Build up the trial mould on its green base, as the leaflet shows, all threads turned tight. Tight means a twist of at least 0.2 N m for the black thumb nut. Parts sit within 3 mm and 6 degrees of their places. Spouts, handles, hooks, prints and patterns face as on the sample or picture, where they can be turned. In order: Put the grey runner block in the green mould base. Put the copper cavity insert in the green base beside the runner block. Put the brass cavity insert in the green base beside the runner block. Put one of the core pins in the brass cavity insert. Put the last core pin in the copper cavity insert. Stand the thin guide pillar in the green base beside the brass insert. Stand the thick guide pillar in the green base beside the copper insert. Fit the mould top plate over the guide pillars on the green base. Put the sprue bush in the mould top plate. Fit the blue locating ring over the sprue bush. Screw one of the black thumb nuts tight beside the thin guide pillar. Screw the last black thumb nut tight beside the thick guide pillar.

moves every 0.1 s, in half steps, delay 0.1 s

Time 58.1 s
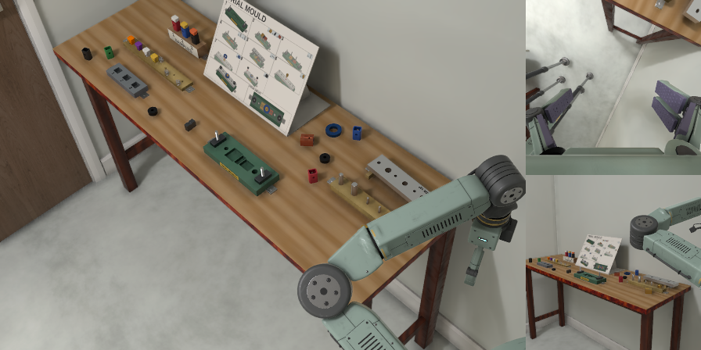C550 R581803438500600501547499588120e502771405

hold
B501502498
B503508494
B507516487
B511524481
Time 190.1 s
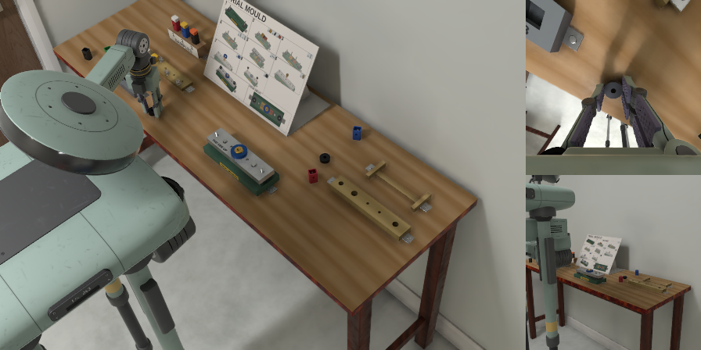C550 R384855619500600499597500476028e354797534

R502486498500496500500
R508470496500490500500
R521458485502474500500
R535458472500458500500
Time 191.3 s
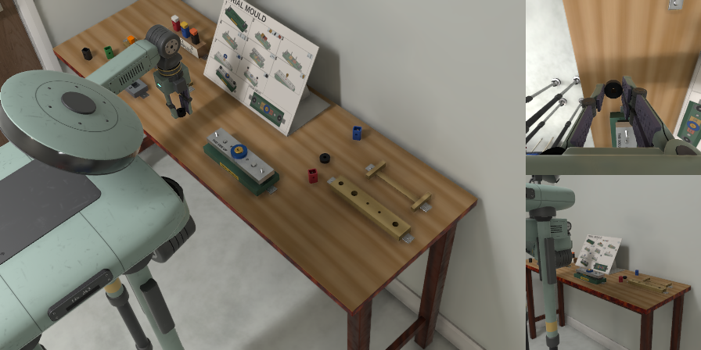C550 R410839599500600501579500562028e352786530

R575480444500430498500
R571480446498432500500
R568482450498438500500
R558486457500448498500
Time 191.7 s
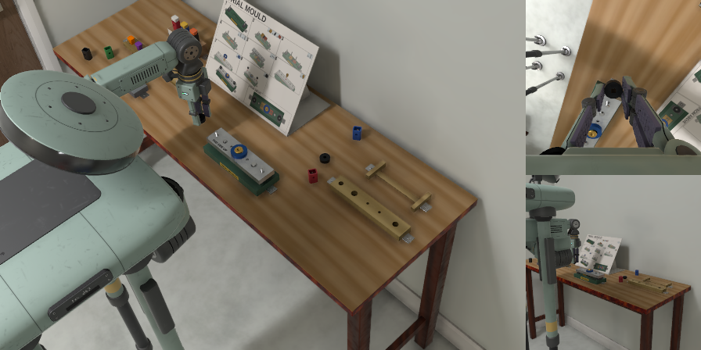C550 R425835587499600501540500592028e355778530

R544494466500462498500
R533502474500476498500
R517514487500488500500
R506520496
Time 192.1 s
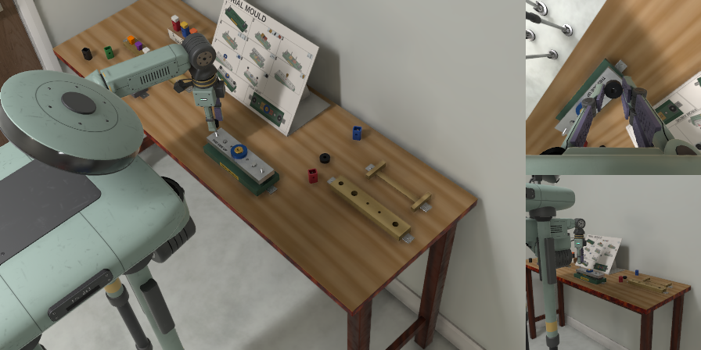C550 R436834579500600501511499599028e359773531

R500514500
hold
R500500500
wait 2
R500502502
R498502502498500500500
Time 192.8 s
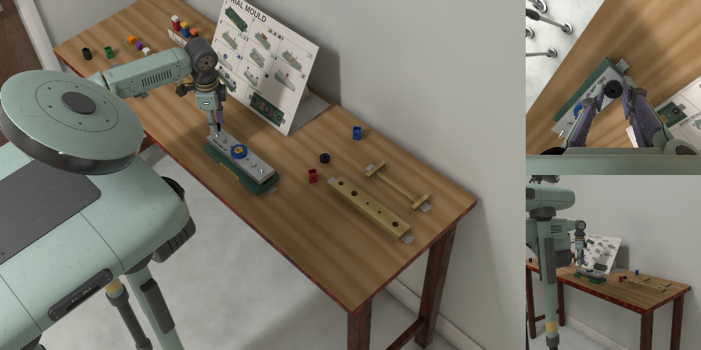C550 R436837579500600501510499600028e359774532

R498504502
R500506502
R500510502
R500510500
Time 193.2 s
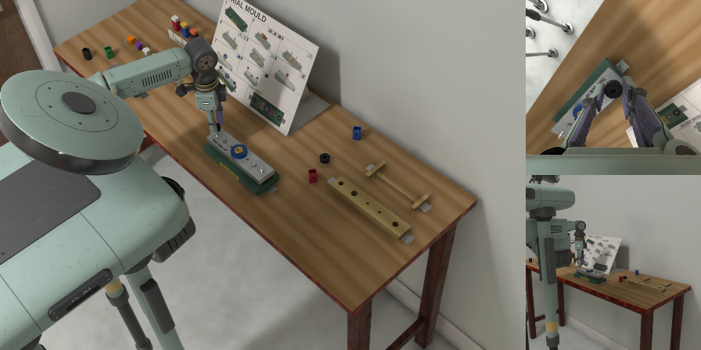C550 R436838579500600500510500600028e359775532

R500508500
R500508500
R500508500500500498500
R500508500e496512502
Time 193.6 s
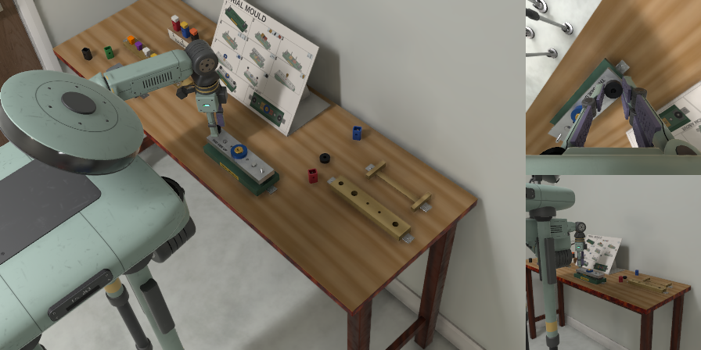C550 R436839579500600500510500600028e359776532

R500508500
R500510500
R500508500
R500500500
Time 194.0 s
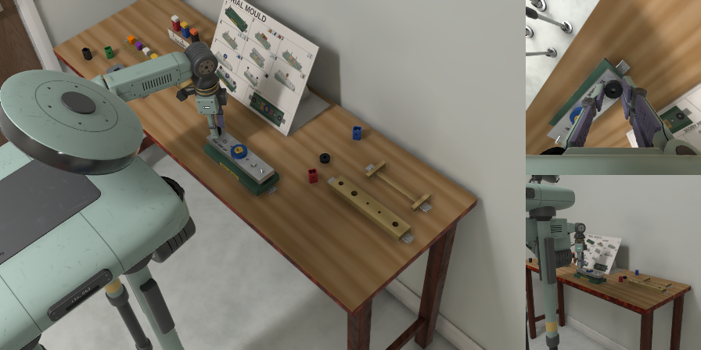C550 R436841579501600500510500600028e358777533

hold
hold
hold
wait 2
R500500500500534500500
